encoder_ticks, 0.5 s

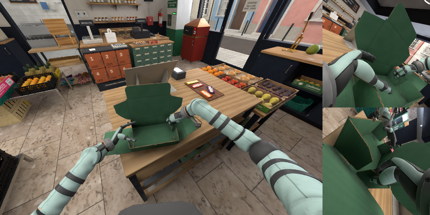R joints 48 39 -38 88 101 -72 -44, 534 -96 912, 33 10 -94, -9 99 7, 0, tips 15 34 105, 21 44 105, 4 45 105. L joints 8 32 -19 106 111 -24 14, 462 112 950, 12 -99 -11, -99 -11 -13, 81, tips 13 10 103, 18 -89 104, 3 -90 105. Torso joints 282. Base. Camera 123 -5 1417, 74 -5 -67, -6 -100 1
2593,2489,1614,3048,3192,1232,1545,0,15,34,105,21,44,105,4,45,105,2133,2412,1835,3252,3311,1771,2203,81,13,10,103,18,-89,104,3,-90,105,282,0,0,2048

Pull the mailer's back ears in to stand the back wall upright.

2594,2485,1612,3040,3192,1232,1539,0,20,55,95,16,30,98,4,42,103,2152,2408,1824,3207,3318,1774,2228,81,13,10,104,18,-89,104,3,-89,105,282,0,0,2048
